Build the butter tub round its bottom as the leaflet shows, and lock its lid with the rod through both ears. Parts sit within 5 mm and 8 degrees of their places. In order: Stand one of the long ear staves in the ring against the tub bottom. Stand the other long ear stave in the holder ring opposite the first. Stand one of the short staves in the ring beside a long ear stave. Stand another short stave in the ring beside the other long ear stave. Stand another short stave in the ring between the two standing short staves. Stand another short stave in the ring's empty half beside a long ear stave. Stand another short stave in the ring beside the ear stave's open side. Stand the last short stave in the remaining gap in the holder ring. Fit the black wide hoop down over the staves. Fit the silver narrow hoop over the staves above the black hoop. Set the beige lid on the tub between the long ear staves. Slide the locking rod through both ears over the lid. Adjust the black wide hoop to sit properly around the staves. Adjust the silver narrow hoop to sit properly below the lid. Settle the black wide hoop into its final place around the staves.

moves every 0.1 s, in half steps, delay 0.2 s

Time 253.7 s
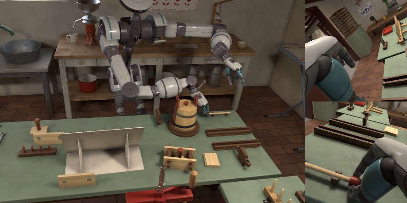C532 R612769651539592497517489402009t522537653i524578655m509554592e475733650 L646697632528591470449540576055t522494653i521391655m509446593e641661782

Rt504533487i507465485
Rt504534487i507465485m500500496
Rm500500496
Rm500500496
Rm500500496
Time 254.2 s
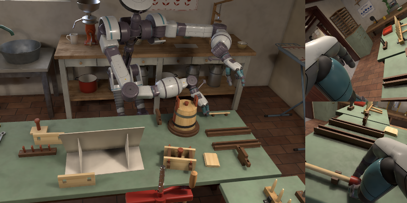C532 R613769651539592497517489402006t522538653i524575655m509554587e475733650 L646697632528591470449540576055t522494653i521391655m509446593e641661782

hold
R502488501m500500496
R502464501
R484446506m500501497e494484484
R454448514e471492476
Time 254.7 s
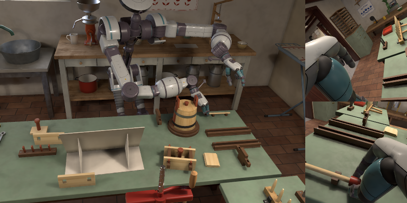C532 R613766651539592497517490402006t521538653i524575655m509554581e476732650 L646697632528591470449540576055t522494653i521391655m509446593e641661782

R424456518e447502471
R405462516m500501499e430508470
R397460508e422504469
R393464504e417502469
R393464499502500501500e415500470
